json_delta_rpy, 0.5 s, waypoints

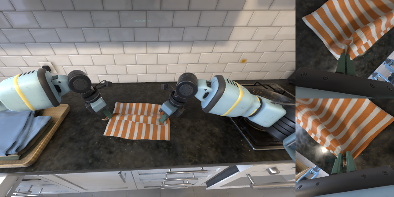R 459 -76 994, 2 29 -96, 71 -68 -19, 10. L 481 188 996, 2 -29 -96, -80 -58 15, 3. Base. Head 0 42. Camera 143 0 1411, 74 0 -67, 0 -100 0

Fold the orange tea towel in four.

{"right": {"position": {"x": -21.6, "y": 1.4, "z": -20.9}, "rotation": {"roll": -2.5, "pitch": 4.7, "yaw": -0.2}, "grip": 0.05}, "left": {"position": {"x": -22.4, "y": 0.1, "z": -21.3}, "rotation": {"roll": 2.4, "pitch": 4.7, "yaw": 0.1}, "grip": 0.00}}
